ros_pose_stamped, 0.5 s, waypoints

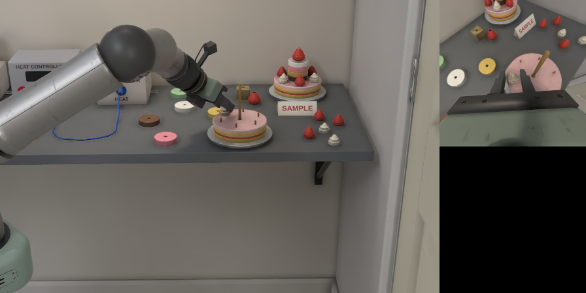R 735 4 73, 74 1 -67, 1 -100 0, 32. Camera -398 -1152 733, 63 65 -43, 72 -70 -1
pose: {position: {x: 0.7353, y: 0.0042, z: 0.0733}, orientation: {x: -0.914, y: -0.005, z: -0.406, w: 0.001}}
gripper: {position: 0.0316}

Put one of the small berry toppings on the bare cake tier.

pose: {position: {x: 0.7303, y: -0.0131, z: 0.1647}, orientation: {x: -0.904, y: 0.001, z: -0.427, w: -0.002}}
gripper: {position: 0.0366}
